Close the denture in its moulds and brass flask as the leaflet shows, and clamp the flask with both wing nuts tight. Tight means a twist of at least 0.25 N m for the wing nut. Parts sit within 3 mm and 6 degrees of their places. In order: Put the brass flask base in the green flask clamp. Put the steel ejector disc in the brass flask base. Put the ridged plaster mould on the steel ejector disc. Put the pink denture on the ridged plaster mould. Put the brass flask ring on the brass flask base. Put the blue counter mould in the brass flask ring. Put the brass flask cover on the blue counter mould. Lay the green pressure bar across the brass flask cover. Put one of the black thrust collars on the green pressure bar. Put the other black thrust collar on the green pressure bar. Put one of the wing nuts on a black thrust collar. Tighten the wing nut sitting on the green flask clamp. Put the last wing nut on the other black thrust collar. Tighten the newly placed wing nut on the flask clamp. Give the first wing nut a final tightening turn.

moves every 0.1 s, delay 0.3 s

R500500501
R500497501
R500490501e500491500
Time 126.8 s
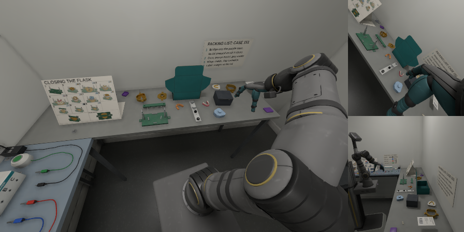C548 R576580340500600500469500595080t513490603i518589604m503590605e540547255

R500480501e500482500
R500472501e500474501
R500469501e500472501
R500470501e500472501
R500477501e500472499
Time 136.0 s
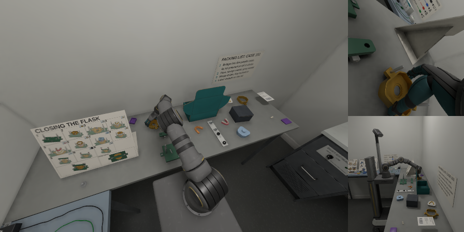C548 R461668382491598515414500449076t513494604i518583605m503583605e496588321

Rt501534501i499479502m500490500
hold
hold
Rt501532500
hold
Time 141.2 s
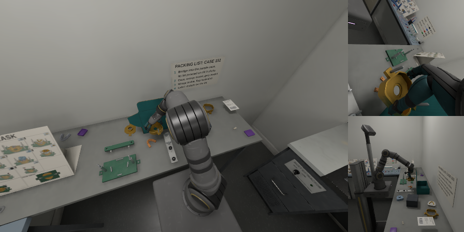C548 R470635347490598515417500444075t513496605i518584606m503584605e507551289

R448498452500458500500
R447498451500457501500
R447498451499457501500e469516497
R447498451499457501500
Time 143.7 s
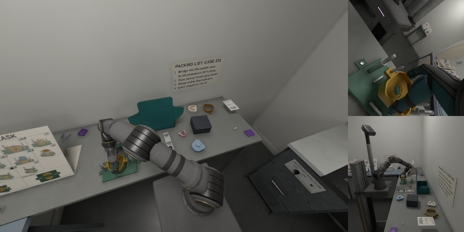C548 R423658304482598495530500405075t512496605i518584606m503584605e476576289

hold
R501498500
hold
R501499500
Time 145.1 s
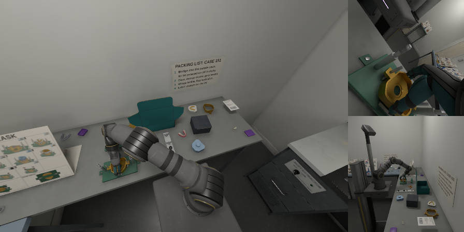C548 R423664304483598495528500404075t512496605i518583606m504584605e475578290

hold
R501500500t501515502i499490502m500495501
Rt500499500i500499500m500499500
Ri500501500m500501500
Rt500499500i500501500m500502500
R501500501t500499500i500502500m500503500
Rt500499500i500502500m500503500
Rt500498500m500503500
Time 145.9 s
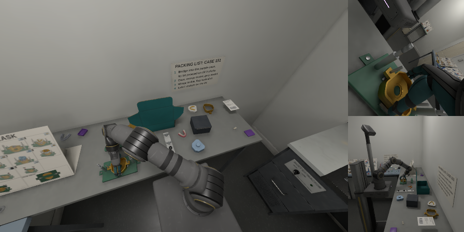C548 R423665304483598495528500404080t512493604i518586605m504585605e475579291

Ri500501500
hold
Rt500499500
Rt500499500m500501500
Ri500501500
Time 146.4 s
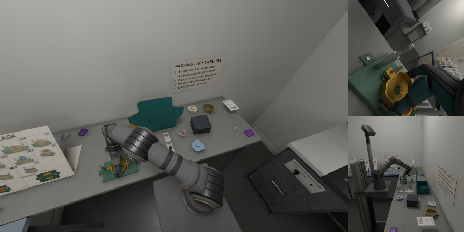C548 R423665304483598495528500404080t512491604i518588605m504589606e475579291

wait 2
R501494500
R501485500t500499500e502494495
R501471500e505487493
R501458501
R500450501
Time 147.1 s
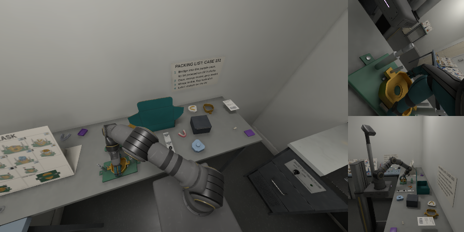C548 R423664304483598495528500404080t512490603i518589604m503590606e475578290

R501447501
R501452500
R501460500
R501473500
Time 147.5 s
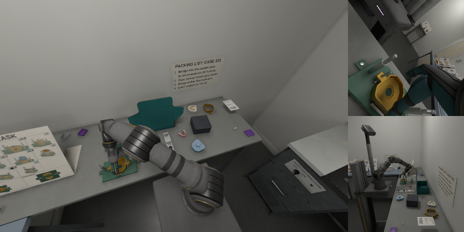C548 R423652304483598495528500404080t512489603i518589604m503590606e478572288

hold
R501493501
hold
hold
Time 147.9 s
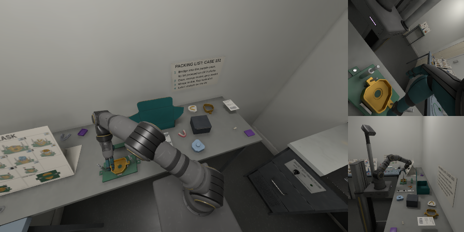C548 R423640304483598495528500404080t512489603i518589604m503590606e481568287

hold
hold
B498504500
B496511500
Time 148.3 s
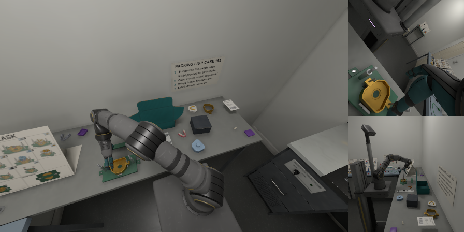C548 R423639304483598495528500404080t512489603i518589604m503590606e481568287

B492520500
B489529500
B486537500
B484545500
B481551500
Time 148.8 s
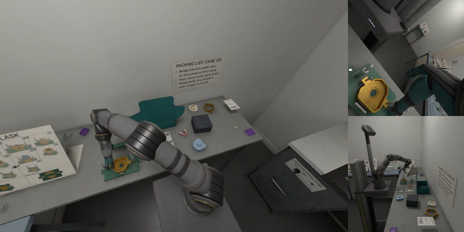C548 R423639304483598495528500404080t512489603i518589604m503590606e479568286

B479557500
B477562500
B476566500
R500500500 B474569500
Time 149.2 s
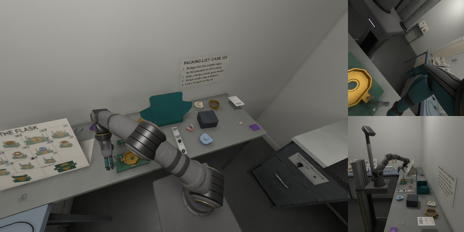C548 R423639304483598495528500404080t512489603i518589604m503590606e479568285

B474570500
B473571500
B474570500
B474569500
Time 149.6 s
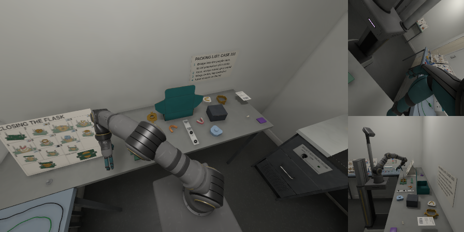C548 R423639304483598495528500404080t512489603i518589604m503590606e478568285

B476566500
B477562500
B479557500
B481551500
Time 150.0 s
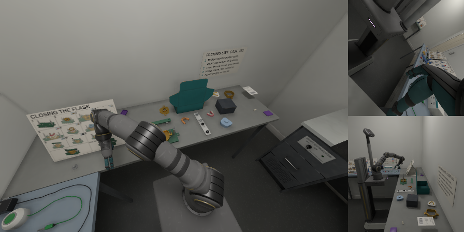C548 R423639304483598495528500404080t512489603i518589604m503590606e479568285

B484544500
B486537500
B489529500
B492520500
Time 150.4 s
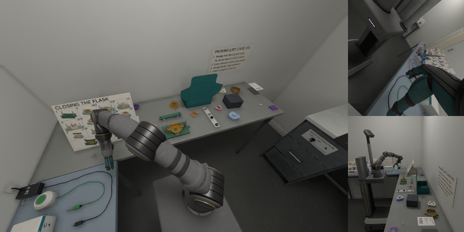C548 R423639304483598495528500404080t512489603i518589604m503590606e480568286

B496511500
hold
hold
hold
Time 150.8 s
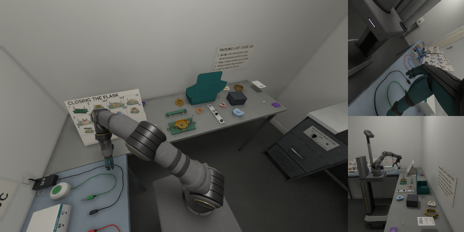C548 R423639304483598495528500404080t512489603i518589604m503590606e482568288

hold
R497500503499507500500t500504501i500496501m500498499
R493499506499514499500t500509502i500490501m500492500
R488499510498524499500t500513501i500486501m500489500
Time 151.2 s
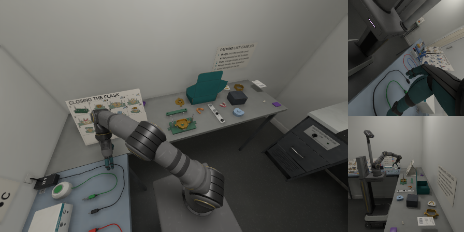C548 R423639304483598495528500404080t512489603i518589604m503590606e481568287

R484499513498531498500i500488500m500488500
R482499515497537498500t501509500i500490500m500488500
R480499516497540498500i500489500m500488500
R479499516497541498500t500503498i500489500m500488500
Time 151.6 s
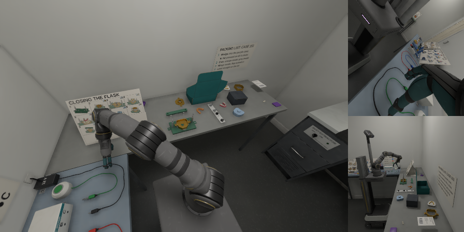C548 R420639306483599497512499401068t512498605i518577606m504581605e482568289

R479499516497541498500t500507500i500489500m500488500e503495496
R480499516497541498500t500511500i500494500m500488500e502495493
R480499516497541498500t500511500i500494500m500495500
R479499516497541498500t500510500m500496500
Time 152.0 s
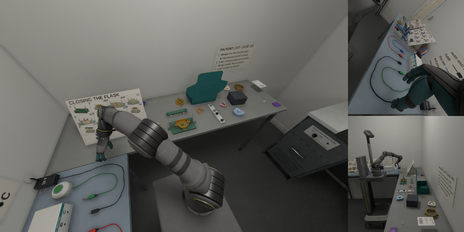C548 R414639311486599501469496405046t513506605i518564606m504566605e483567289

R479499517497542498500t500502499i500495499m500498499
R479499517497542498500t501510498i499491498m500494499
R479499517497541498500t500504500i499500500m500499500
R479500516497541498500t500507499i500498499m500499500
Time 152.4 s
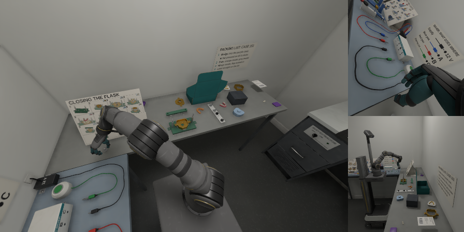C548 R407639316490599503430495428026t513518605i518557606m504558605e483566287

R479501517498541498500t499500501i500505501m500502501
R479503516498541498500m500501500e489506481
R479506516498541498500e484511479
R479511516498541498500t500499500i500501500e480517478
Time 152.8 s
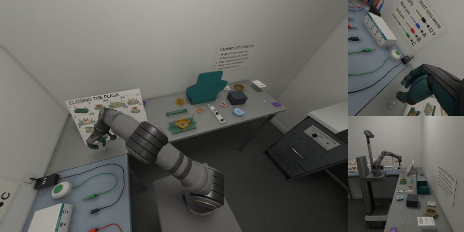C548 R400639321494600503406495467017t513524604i518553605m504555605e482565283

R479518516498541498500e476524479
R480530515498537499500e474533481
R483541513499532499500
R489545509499521499500
